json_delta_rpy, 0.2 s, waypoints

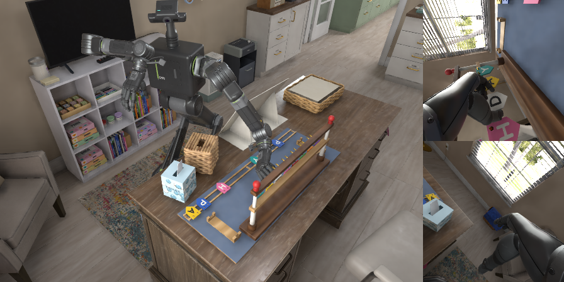R 430 77 1148, 0 0 -100, 100 0 0, 96, tips 15 -12 123, 21 106 124, 4 106 125, -13 107 122, -28 104 102. L 407 708 911, 25 79 -56, -96 30 -1, 31, tips 15 -15 124, 15 -79 125, 7 -43 71, -10 -41 61, -21 -40 55. Base. Camera 1325 866 1838, -70 -35 -62, -43 90 -1

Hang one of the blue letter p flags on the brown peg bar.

{"right": {"position": {"x": 0.0, "y": -0.6, "z": -0.4}}, "left": {"position": {"x": -28.8, "y": -24.0, "z": -3.1}, "rotation": {"roll": -3.7, "pitch": 1.2, "yaw": 0.0}, "thumb": {"thumb_x": -0.1, "thumb_y": -0.4, "thumb_z": 0.0}, "index": {"index_x": 0.0, "index_y": 0.4, "index_z": 0.0}, "middle": {"middle_x": 0.0, "middle_y": -0.1, "middle_z": 2.8}, "ring": {"ring_x": -0.1, "ring_y": 0.2, "ring_z": 1.2}, "little": {"little_x": 0.5, "little_y": 0.7, "little_z": 1.7}}, "base": {"forward": 0.2, "left": 0.0, "turn_left": 0.0}}
